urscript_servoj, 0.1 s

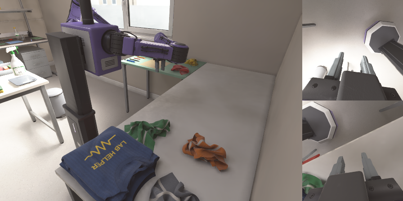R joints 77 58 99 117 -61 -111 15, 448 -202 991, 0 0 -100, 99 -17 0, 45. L joints 143 41 24 125 -52 -61 20, 415 227 991, 0 0 -100, -77 -64 0, 44. Torso joints 818. Base. Camera -472 -942 1416, 64 58 -50, 67 -74 0
servoj([1.3394, 1.0059, 1.7320, 2.0499, -1.0670, -1.9404, 0.2585]) # right
rq_move(134) # right
servoj([2.4978, 0.7216, 0.4259, 2.1850, -0.8994, -1.0622, 0.3505]) # left
rq_move(135) # left
set_torso([0.818])
set_base([0.000, 0.000, 0.0000])

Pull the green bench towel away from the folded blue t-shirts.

servoj([1.3406, 1.0125, 1.7325, 2.0624, -1.0680, -1.9397, 0.2639]) # right
servoj([2.5079, 0.7250, 0.4213, 2.1969, -0.9055, -1.0600, 0.3570]) # left
set_base([0.004, 0.000, -0.0018])
